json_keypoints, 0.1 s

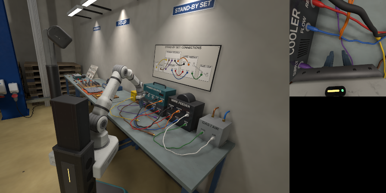R 624 -168 82, -6 -20 -98, -97 25 1, 26. Base. Camera -637 -457 616, 93 19 -31, 23 -97 7
{"arm": {"points": [631.4, -144.1, 199.8, 646.7, -173.8, 82.3, 602.1, -162.2, 82.6]}, "base": [0.0, 0.0, 0.000]}

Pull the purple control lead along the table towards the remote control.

{"arm": {"points": [622.1, -164.1, 185.6, 637.6, -193.7, 68.0, 592.9, -182.5, 68.3]}}
